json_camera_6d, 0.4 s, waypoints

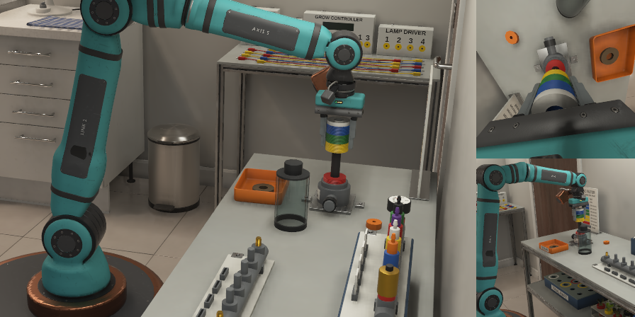R 238 -39 1905, -2 94 35, -97 -11 22, 55. Camera 767, 2 -94 -34
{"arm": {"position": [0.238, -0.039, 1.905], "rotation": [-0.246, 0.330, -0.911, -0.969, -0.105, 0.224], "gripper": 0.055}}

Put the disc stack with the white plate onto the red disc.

{"arm": {"position": [0.238, -0.006, 1.916], "rotation": [-0.246, 0.330, -0.911, -0.969, -0.105, 0.224], "gripper": 0.045}}
